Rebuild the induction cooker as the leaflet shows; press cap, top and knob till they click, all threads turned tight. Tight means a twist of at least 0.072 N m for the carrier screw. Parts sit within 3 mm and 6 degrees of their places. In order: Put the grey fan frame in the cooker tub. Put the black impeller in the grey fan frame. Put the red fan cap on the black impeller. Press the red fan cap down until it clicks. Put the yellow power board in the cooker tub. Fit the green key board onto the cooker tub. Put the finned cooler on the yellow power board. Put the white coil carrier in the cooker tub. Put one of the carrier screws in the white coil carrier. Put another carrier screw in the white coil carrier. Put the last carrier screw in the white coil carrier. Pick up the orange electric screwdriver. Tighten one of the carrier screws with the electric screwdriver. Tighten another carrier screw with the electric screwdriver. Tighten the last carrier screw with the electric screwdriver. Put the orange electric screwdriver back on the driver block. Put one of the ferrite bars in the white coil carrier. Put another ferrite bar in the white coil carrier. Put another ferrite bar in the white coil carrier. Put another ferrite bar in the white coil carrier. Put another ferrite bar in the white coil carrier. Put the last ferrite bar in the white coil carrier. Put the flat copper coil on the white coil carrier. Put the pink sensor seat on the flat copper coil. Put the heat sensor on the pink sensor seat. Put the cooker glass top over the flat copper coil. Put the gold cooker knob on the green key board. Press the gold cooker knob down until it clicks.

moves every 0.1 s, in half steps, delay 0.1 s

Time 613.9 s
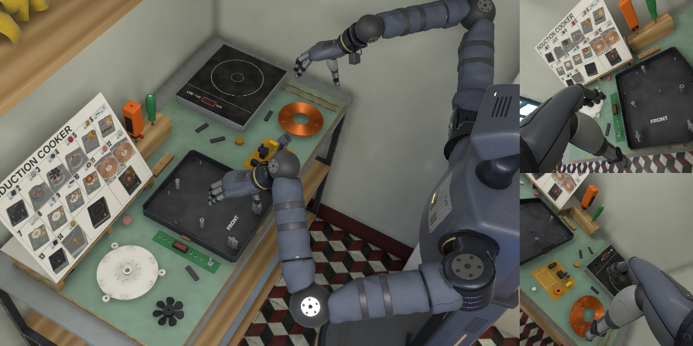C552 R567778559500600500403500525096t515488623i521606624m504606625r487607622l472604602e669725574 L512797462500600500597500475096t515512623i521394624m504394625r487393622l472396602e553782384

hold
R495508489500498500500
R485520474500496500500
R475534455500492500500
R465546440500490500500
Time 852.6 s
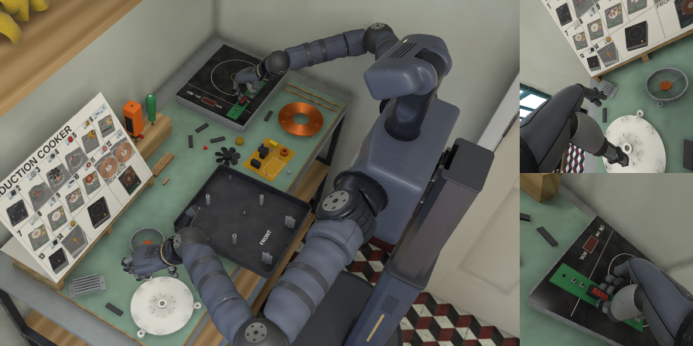C552 R517839596502600499414502550012t515532625i523560625m507560625r490543556l478542551e615769596 L461821421500600500598500483096t516511623i523395624m505398625r490460566l479461560e523751349

hold
Rt502515495i499493498m499492497 L505502523500502500500t500496501i500507501m500505500
Rt501505499i500497499m500497499 L515506548500506500500t500488501i500516501m500512500
Rt500499500i500501500m500501500 L523510577500510500500t500485501i500515501m500512500
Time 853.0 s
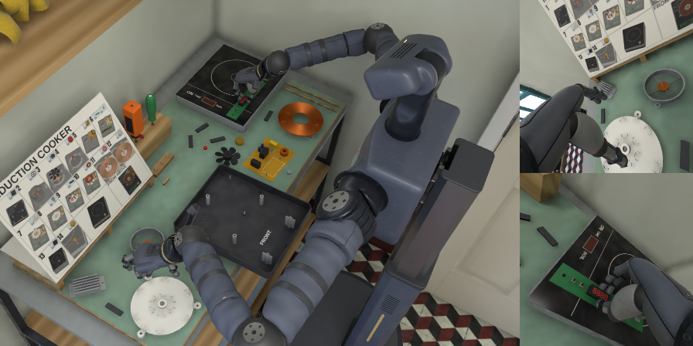C552 R517839596502600499414502550013t515532625i523560625m507560625r490543556l478542551e615769596 L462821424500600500598500481096t515510624i523400625m506397625r490460566l479461560e522751349

R500502500498500498500t500498500i500502500m500502500 L529514594500510500500t500487500i500513500m500512500
Rt500497500i500503500m500503500 L530514604500512500500t500488500i500512500m500512500
R500502500500500500500t500496500i500504500m500504500 L532514604500512500500t500487500i500512500m500512500e446552564
Ri500506500m500505500r500498504l501498502 L532514604500512500500t500487500i500512500m500512500e447548570
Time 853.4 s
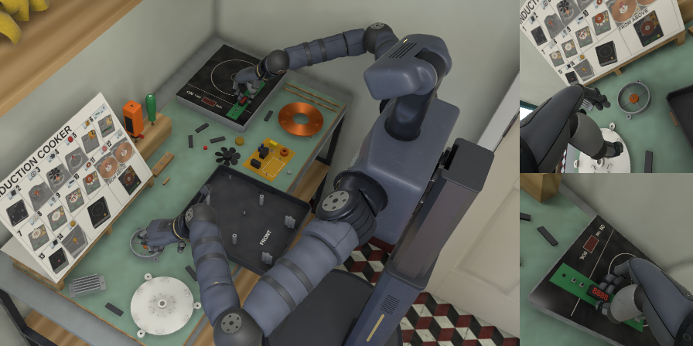C552 R517839596503600499414503550018t515529625i523562625m507562625r490543556l478542551e615769596 L467824444500600500596500473061t515492624i523418625m506414625r490460566l479461560e512761358

R500498500i500507501m500505501l501497503 L532514604500512500500t500489500i500512500m500512500
R498482498i500506501r500498507l500499504 L532514604500512500500t500491500i500507500m500512500
R497462492500498500500t500501500i500504501r500500504l500499503 L532514602500512500500t500491500i500505500m500510500
R495442471500492502500i500498500m500499500r500500502 L530514602502512500500t500497500i500503500m500505500
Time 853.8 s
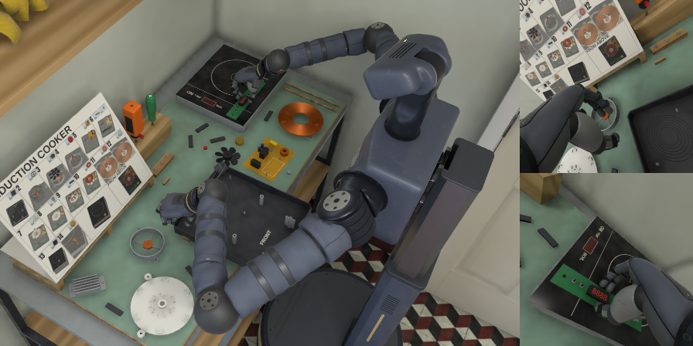C552 R517837596503600499414503550027t515527625i523569626m507568626r490541562l478539555e615769596 L474827467500600500594500465033t515478624i523431625m506429625r490460566l479461560e502772374

R492434449500488502500r500500502l501500502 L532514602502512500500t500497500m500503500e473538592
R490434434502486502500r500499503l501500502e491476505 L532514602500512502500t500498499i500502499m500502499e477530596
R488446430502484502500r500500502 L533514600500512502500t500491498i500505499m500505499r500500498l500499498e483528597
R490470445500486502500r500500502l500500502 L529518594500512500500t500498500i500501500m500501500r500499500l500499500e492526590
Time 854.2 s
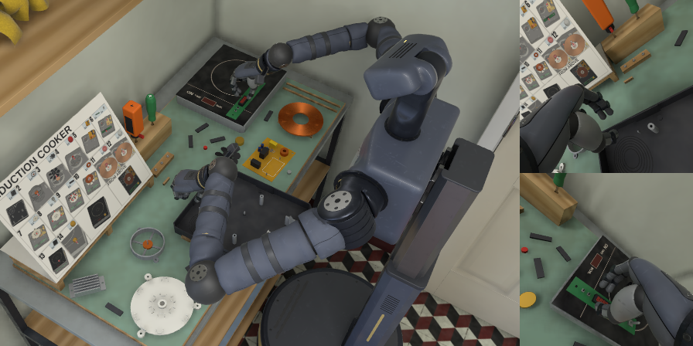C552 R516824585501600500409501543024t515527625i523567625m507567626r490540565l479539557e615764597 L481830489500600500590500457024t515473624i523435625m506434625r490460566l479461560e496781394

R494490465500492502500 L527520582500510500500t500495499i500502500m500502499r500500499l500500499e497524576
R498498484 L518528554502506500500t500503501i500497501m501498501r500500501l500500501
R501500494500498500500 L509532525
L501522506m500498501
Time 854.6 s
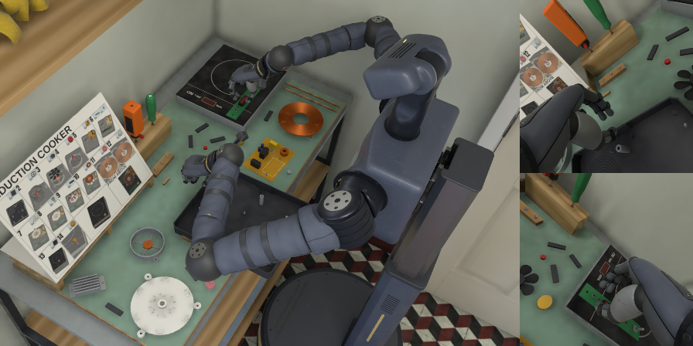C552 R514821579500600500407500538024t515527625i523567625m507567626r490540566l478539559e613764597 L485835503500600500588500452018t515469623i523436625m506436624r490460565l478461559e495786410

hold
hold
hold
L502516500
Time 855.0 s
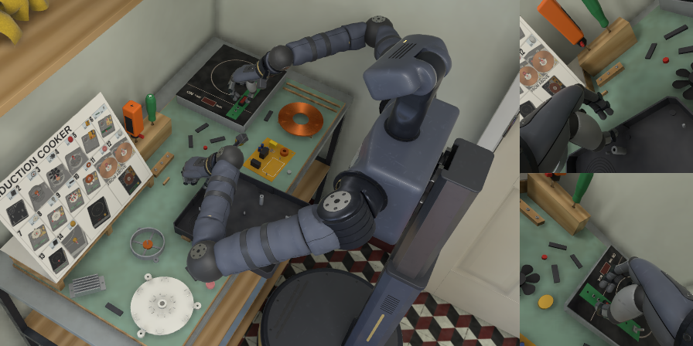C552 R514821578500600500407500537024t515527625i523567625m507567626r490540566l478539559e613764597 L485837504500600500588500452023t515472624i523434626m506434626r490460566l478461559e496787411

L502532502498502500500
L493538507
L480530512
L466518518
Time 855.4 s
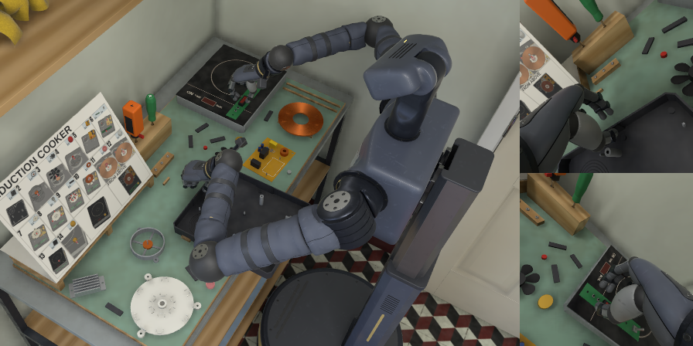C552 R515821578500600500407500537024t515527625i523567625m507567626r490540566l478539559e613764597 L485843505500600499587500451023t515472624i523434626m506434625r490460566l478461559e497789412

L451506526t500499500e493490523
L444500532e493486529
L444500532e494488532
L444500532t500496500e496492532
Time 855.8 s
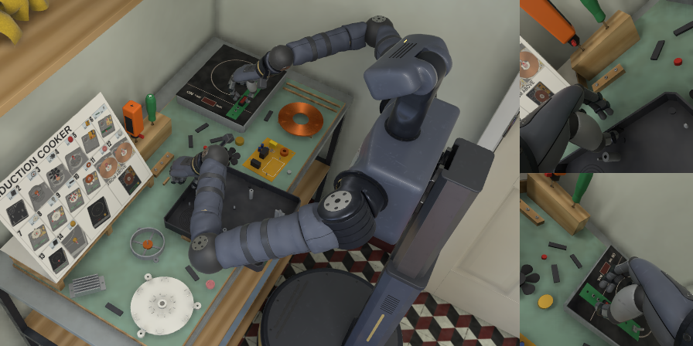C552 R515821578500600500407500537024t515527625i523567625m507567626r490540566l478539559e613763597 L474845510501600499587499451027t515475625i523434626m506434625r490460566l478461559e496788417

L446500530t500496499e496492534
L455498525
L466500518t500496499
R500500500 L476500515t500496499
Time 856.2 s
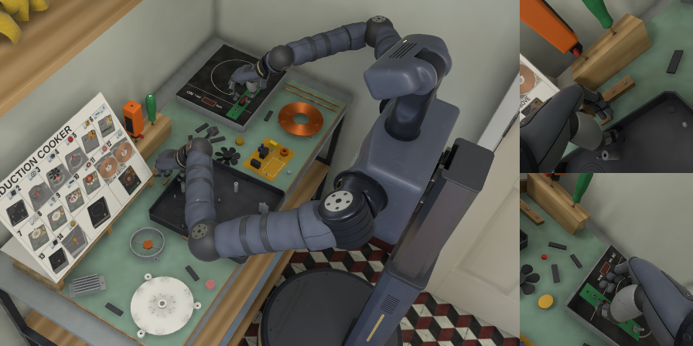C552 R515821578500600500407500537024t515527625i523567625m507567626r490540566l478539559e613764597 L465845515501600499587499451025t515474625i523434626m506434625r490460566l478461559e495787423

L481498510
L485498508
L487500509
L491500505
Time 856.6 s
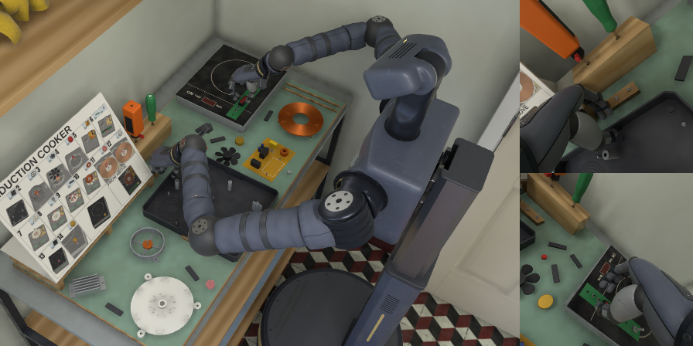C552 R515821578500600500407500537024t515527625i523567625m507567626r490540566l478539559e613764597 L460845518500600499587499451024t515473624i523434626m506434625r490460566l478461559e495786427

L496498502
L502494496
L509488493t501494499
L511478493t501494499
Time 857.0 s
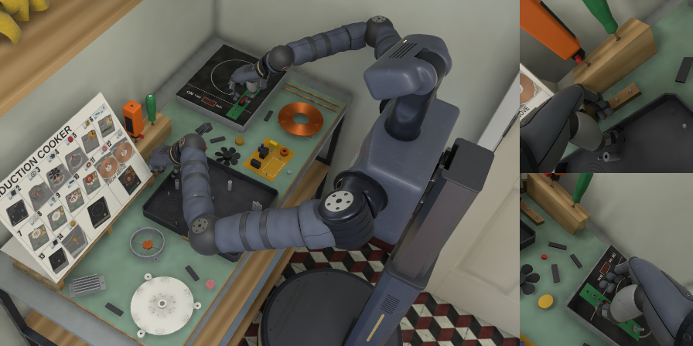C552 R515821578500600500407500537024t515527625i523567625m507567626r490540566l478539559e613764597 L460844518500600499587500451025t514474624i523434626m506434625r490460566l478461559e495786427

L511470493
L509468495t501499500
L506474497t500502501
L502484498t500503501
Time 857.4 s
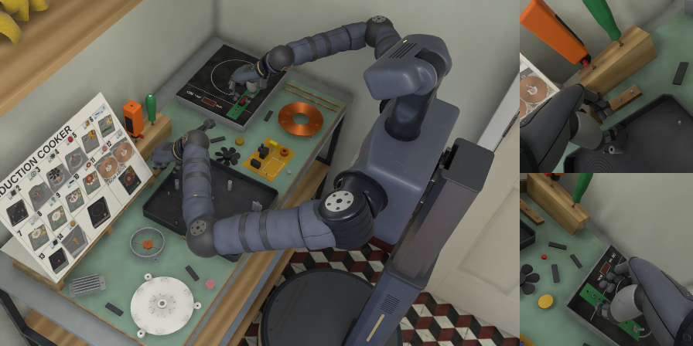C552 R515821578500600500407500537024t515527625i523567625m507567626r490540566l478539559e613764597 L462838517500600500587500451021t516469624i523434626m506434625r490460566l478461559e494784425

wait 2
Lt500501500
L500498498
L503488492500496500500
L506478481500492500500t500504500i500497500m500496500e494490483
